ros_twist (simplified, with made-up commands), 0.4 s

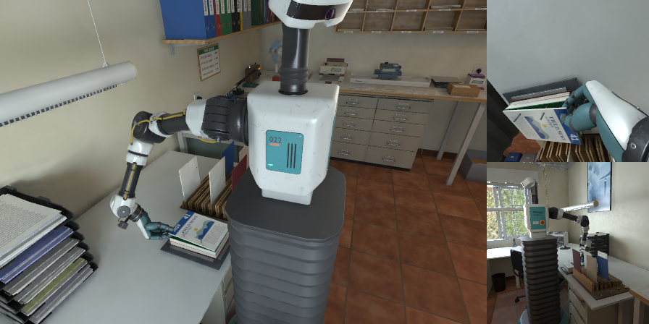R -15 -471 76, -48 82 -31, 21 -24 -95, 7, tips 15 35 124, 20 57 126, 5 56 125, -14 54 121, -26 57 107. Base. Camera 620 105 864, -80 -31 -51, -34 94 -4

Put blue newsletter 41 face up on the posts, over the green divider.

twist: {linear: {x: 0.046, y: -0.033, z: 0.046}, angular: {x: 0.15, y: -0.15, z: 0.24}}
gripper: {position: 0.015}
thumb: {thumb_x: 0.000, thumb_y: 0.000, thumb_z: 0.001}
index: {index_x: 0.002, index_y: 0.002, index_z: 0.000}
middle: {middle_x: -0.003, middle_y: 0.002, middle_z: 0.001}
ring: {ring_x: 0.001, ring_y: 0.012, ring_z: 0.000}
little: {little_x: -0.003, little_y: 0.007, little_z: 0.004}
cmd_vel: {linear: {x: 0.000, y: 0.000}, angular: {z: 0.000}}
